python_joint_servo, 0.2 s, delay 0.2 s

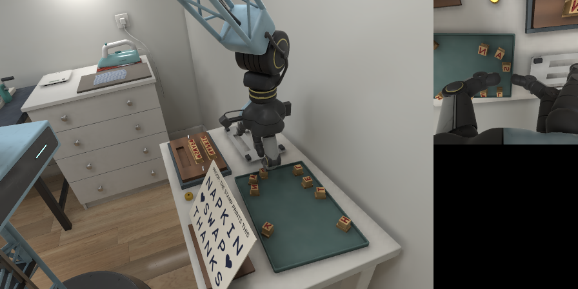R joints 20 48 43 105 -43 45 -50, 703 135 67, 0 3 -100, -9 100 3, 18, tips 0 -22 158, 30 124 157, 0 20 160, -30 125 157. Torso joints 487. Base. Camera 583 -401 502, 1 82 -57, 99 -9 -12
arm.servo_j([0.354, 0.830, 0.754, 1.826, -0.745, 0.790, -0.874])
arm.gripper.move(0.018)
arm.move_thumb(0.000, -0.022, 0.158)
arm.move_index(0.030, 0.124, 0.157)
arm.move_middle(0.000, 0.020, 0.160)
arm.move_ring(-0.030, 0.125, 0.157)
torso.move(0.487)
base.move(0.000, 0.000, 0.000)

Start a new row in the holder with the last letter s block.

arm.servo_j([0.345, 0.843, 0.739, 1.827, -0.764, 0.769, -0.876])
arm.gripper.move(0.019)
arm.move_middle(0.000, 0.019, 0.161)
